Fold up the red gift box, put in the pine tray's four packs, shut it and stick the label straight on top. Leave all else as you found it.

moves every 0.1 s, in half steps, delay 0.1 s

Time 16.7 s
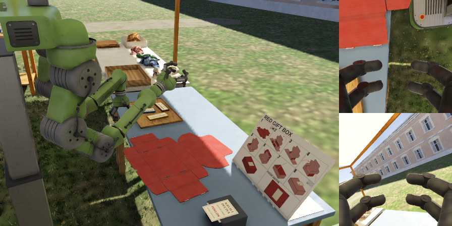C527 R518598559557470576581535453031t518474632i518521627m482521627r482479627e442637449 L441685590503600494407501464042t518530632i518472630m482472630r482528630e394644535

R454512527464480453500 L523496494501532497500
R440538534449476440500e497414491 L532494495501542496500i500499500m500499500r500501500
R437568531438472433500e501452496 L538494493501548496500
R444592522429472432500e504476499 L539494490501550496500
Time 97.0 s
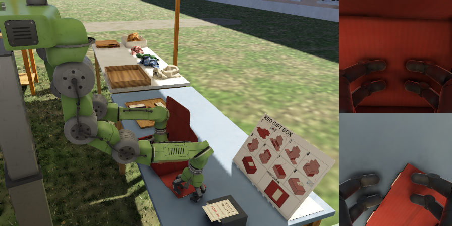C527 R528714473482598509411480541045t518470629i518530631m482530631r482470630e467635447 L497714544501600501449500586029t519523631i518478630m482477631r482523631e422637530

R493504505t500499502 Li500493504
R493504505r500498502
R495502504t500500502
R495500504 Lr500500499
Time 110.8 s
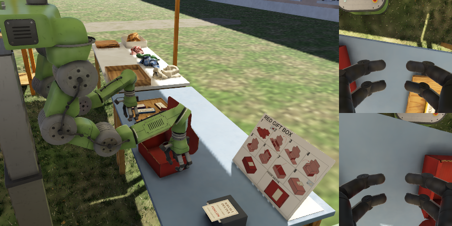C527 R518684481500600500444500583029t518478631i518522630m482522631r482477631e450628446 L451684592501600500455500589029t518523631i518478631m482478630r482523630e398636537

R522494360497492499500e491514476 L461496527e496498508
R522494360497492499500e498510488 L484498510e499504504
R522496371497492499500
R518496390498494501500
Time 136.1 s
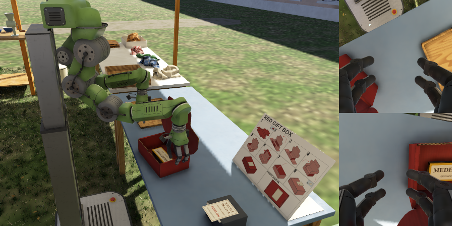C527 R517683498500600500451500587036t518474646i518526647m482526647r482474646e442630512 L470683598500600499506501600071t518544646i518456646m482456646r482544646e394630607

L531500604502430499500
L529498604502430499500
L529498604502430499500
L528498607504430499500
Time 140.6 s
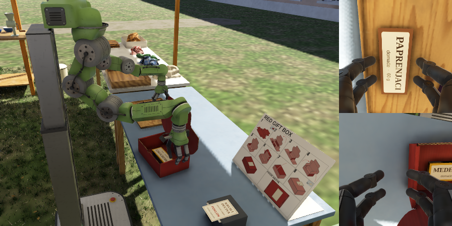C527 R518683498500600500451500587036t518474646i518526647m482526647r482474646e442630512 L494705693500600500410500456067t518542647i518459647m482459647r482541647e438620645

L497500499
L497508499
L497516499
L497518499
L497514499
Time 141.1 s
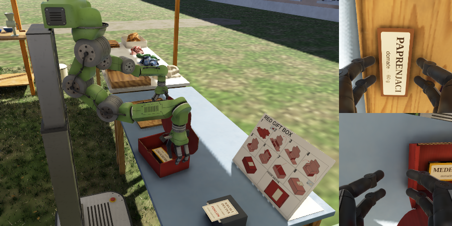C527 R518683498500600500451500587036t518474646i518526647m482526647r482474646e442630512 L494707693500600500410500456068t518542646i518458647m482458646r482542647e438620645

L497510499
hold
hold
Lt500497500i500503500m500503500r500497500
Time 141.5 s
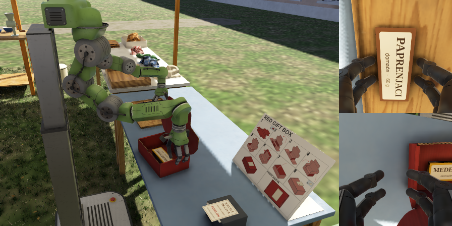C527 R518683498500600500451500587036t518474646i518526647m482526647r482474646e442630512 L494709693500600500410500456068t518542646i518458647m482458646r482542647e439620645

Lt500491500i500508500m500509500r500492500
Lt500498500i500503500m500503500r500497500
Lt500493499i500510498m500510499r500490499
Lt500488498i500518497m500518497r500482497
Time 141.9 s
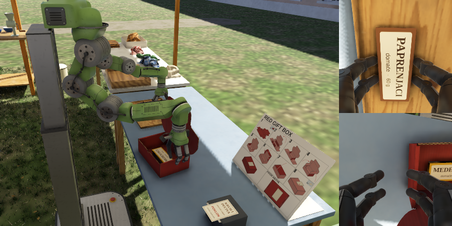C527 R518683498500600500451500587036t518474646i518526647m482526647r482474646e442630512 L494709693500600500410500456058t518537647i518463647m482463646r482537647e439620645

Lt500484497i500522495m500522495r500478495
hold
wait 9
L499496498
R497500497
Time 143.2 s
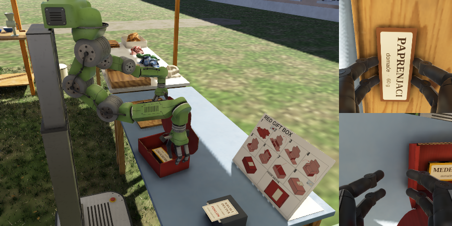C527 R518683498500600500451500587036t518474646i518526647m482526647r482474646e442630512 L494709693500600500410500456052t518534646i518466646m482466646r482534646e439620645

L497496497
hold
L497498499
L497492499
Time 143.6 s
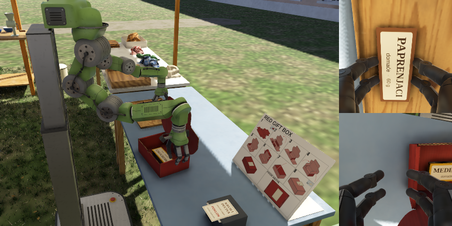C527 R517683498500600500451500587036t518474646i518526647m482526647r482474646e442630512 L494709693500600500410500456052t518534646i518466646m482466646r482534646e439621645

L499462498
L502426493
L506396481
L508388463500504500500
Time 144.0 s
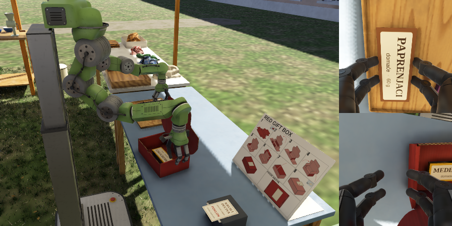C527 R517683498500600500451500587036t518474646i518526647m482526647r482474646e442630512 L494699692500600500410500456052t518534646i518466646m482466646r482534646e437619644

L501412438500524500500
L489448417499546503500
L475478401499562503500
L471492394499570503500e452528436
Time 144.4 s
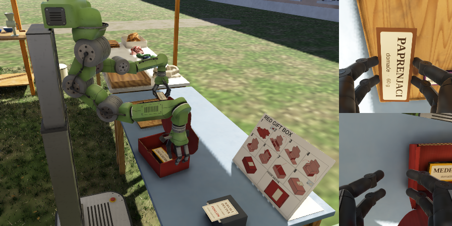C527 R517683498500600500451500587036t518474646i518526647m482526647r482474646e442630512 L494683678501600501403501477052t518534646i518466646m482466646r482534646e432618634

L467500391499572503500e449530440
L468500392498572501500e448526444
L466500393498572501500
L465500391497572503500
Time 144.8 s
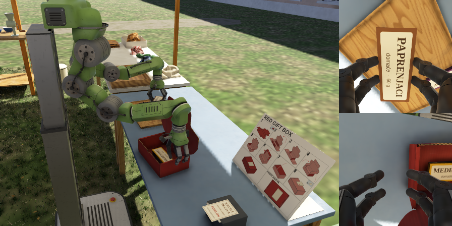C527 R517683498500600500451500587036t518474646i518526647m482526647r482474646e442630512 L487683656501600501404501528052t518534646i518466646m482466646r482534646e420624621

L467500391497572503500
L468500392498572501500
L465500391498572501500
R498498501 L465500391498572501500
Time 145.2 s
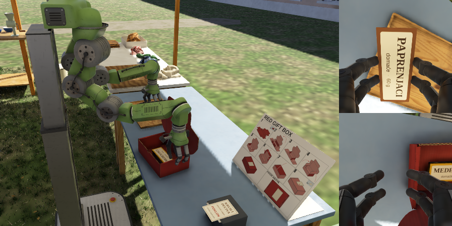C527 R517683498500600500451500587036t518474646i518526647m482526647r482474646e442630512 L481683633501600501431500572052t518534646i518466646m482466646r482534646e408626611

L468502392499572503500
L468500392499572503500
L466500393498572501500
L466500393498572501500
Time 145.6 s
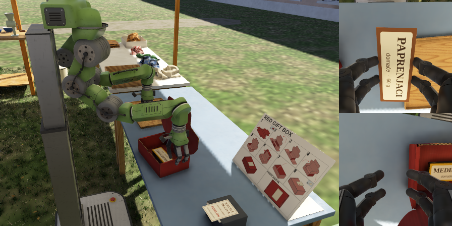C527 R517683498500600500451500587036t518474646i518526647m482526647r482474646e442630512 L474683611500600501476499597052t518534646i518466646m482466646r482534646e398627607

L467500391498572501500
L472500393496570501500
L488500396496570501500
L509500399498572501500
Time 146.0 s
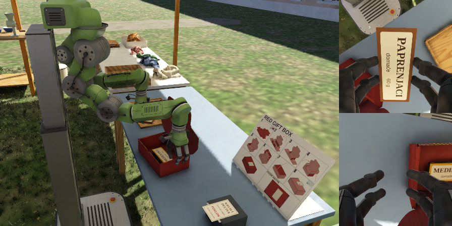C527 R517683498500600500451500587036t518474646i518526647m482526647r482474646e442630512 L468683589501600501527499596052t518534646i518466646m482466646r482534646e393628607

Re500498500 L533498403498572501500e563514473
L552496407498572501500
L563494409498570501500
L566494411498566501500
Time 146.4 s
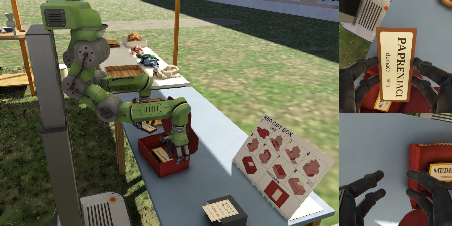C527 R517683498500600500451500587036t518474646i518526647m482526647r482474646e442630512 L476683569500600500572500570052t518534646i518466646m482466646r482534646e405630602

L570498405497542499500
L574502399
L576510398499502498500
L569522407
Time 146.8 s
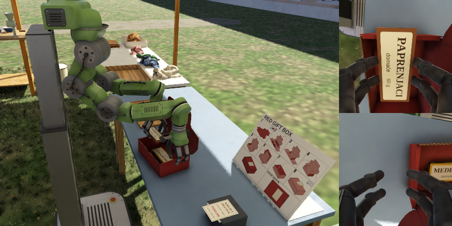C527 R517683498500600500451500587036t518474646i518526647m482526647r482474646e442630512 L492683548499600500587501550052t518534646i518466646m482466646r482534646e424627590

L547556436
L522586471
L504584492
L498562501
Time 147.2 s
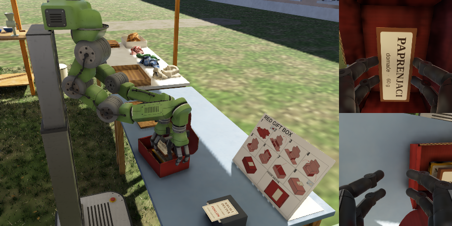C527 R518683497500600500451500587036t518474646i518526647m482526647r482474646e442630512 L501697537498600501587501550052t518534646i518466646m482466646r482534646e437624579

L496534501
hold
hold
L498500501499500498500
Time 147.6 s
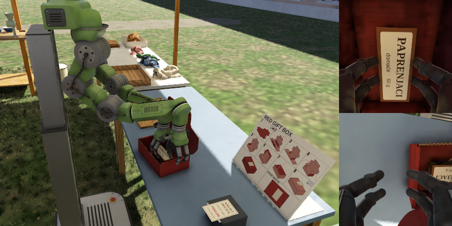C527 R517683498500600500451500587036t518474646i518526647m482526647r482474646e442630512 L501703537499600500587500550052t518534646i518466646m482466646r482534646e438626578

R498498501
hold
hold
R497496503
L497498503
